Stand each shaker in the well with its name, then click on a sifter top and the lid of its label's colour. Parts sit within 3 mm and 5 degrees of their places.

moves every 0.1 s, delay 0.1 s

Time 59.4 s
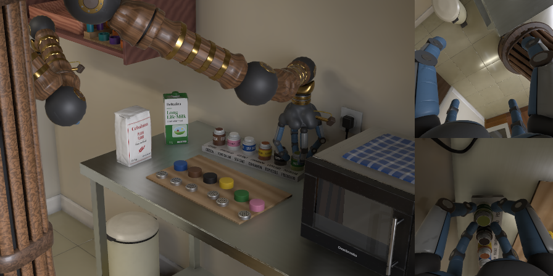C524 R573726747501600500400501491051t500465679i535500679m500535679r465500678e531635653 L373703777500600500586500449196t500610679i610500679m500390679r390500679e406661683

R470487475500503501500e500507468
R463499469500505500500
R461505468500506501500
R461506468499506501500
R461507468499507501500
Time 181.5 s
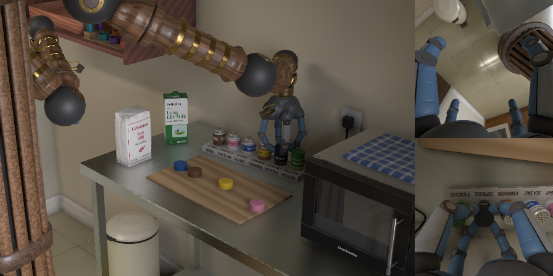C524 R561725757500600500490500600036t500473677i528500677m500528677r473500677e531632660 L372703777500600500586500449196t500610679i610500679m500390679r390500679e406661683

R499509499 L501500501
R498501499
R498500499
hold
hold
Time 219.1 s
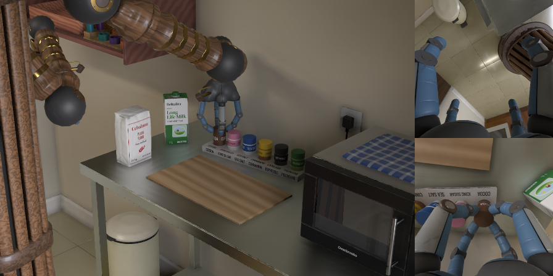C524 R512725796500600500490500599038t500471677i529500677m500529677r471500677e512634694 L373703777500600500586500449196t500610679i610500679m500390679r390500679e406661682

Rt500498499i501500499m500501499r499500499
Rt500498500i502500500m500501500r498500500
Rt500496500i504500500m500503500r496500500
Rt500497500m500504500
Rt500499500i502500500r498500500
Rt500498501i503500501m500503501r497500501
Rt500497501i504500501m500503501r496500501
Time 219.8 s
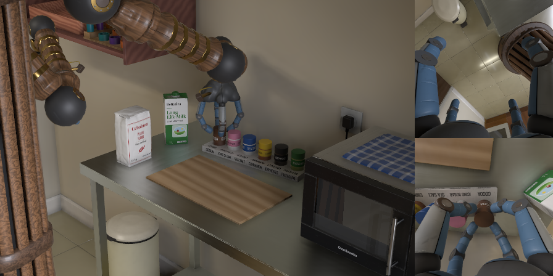C524 R512725796500600500490500599048t500467677i533500677m500534676r466500677e512634694 L373703777500600500586500449196t500610679i610500679m500390679r390500679e406661682

Rt500496501i504500501m500503502r496500501
Rt500497501i503500501m500503502r497500501
Rt500498501i502500501r498500501
hold
Rm500501500
R498497499t500499500
R498490499
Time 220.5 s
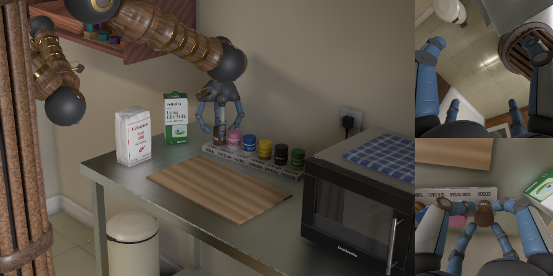C524 R512725796500600500490500599057t500462679i538500679m500538679r462500679e512634694 L373703777500600500586500449196t500610679i610500679m500390679r390500679e406661682

R498480496
R496468488
R494460480
R493457472e520492477
R492459467e520492474
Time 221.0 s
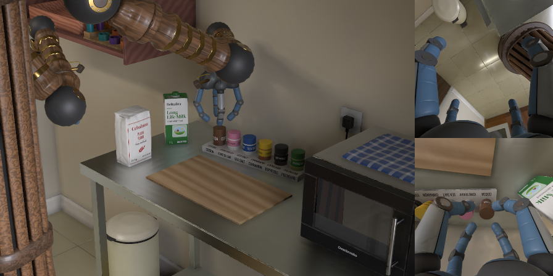C524 R511709790500600501490499599058t500461679i538500679m500539679r462500679e518633687 L373703777500600500586500449196t500610679i610500679m500390679r390500679e406661682

R491463466
R491469468
R493479475
R495489483
R496496492
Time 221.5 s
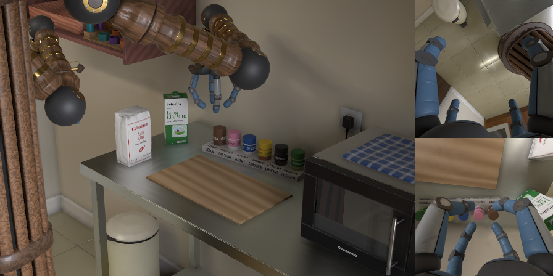C524 R507693774500600501490499599058t500461679i538500679m500539679r462500679e527631672 L373703777500600500586500449196t500610679i610500679m500390679r390500679e406661683

R498499498
hold
hold
hold
hold
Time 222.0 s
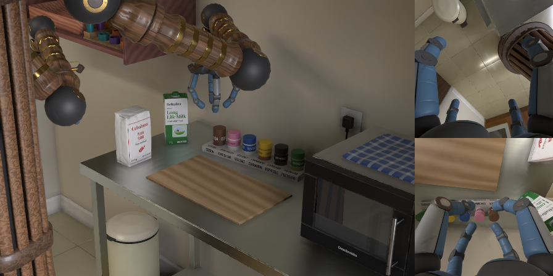C524 R507693773500600500490500599058t500461679i538500679m500539679r462500679e527631671 L373703777500600500586500449196t500610679i610500679m500390679r390500679e406661682

hold
hold
hold
hold
hold
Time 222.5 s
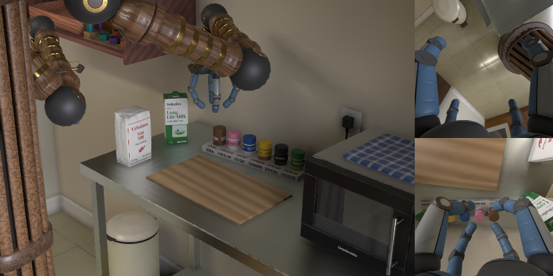C524 R507693773500600500490500599058t500461679i538500679m500539679r462500679e527631671 L373703777500600500586500449196t500610679i610500679m500390679r390500679e406661682

done
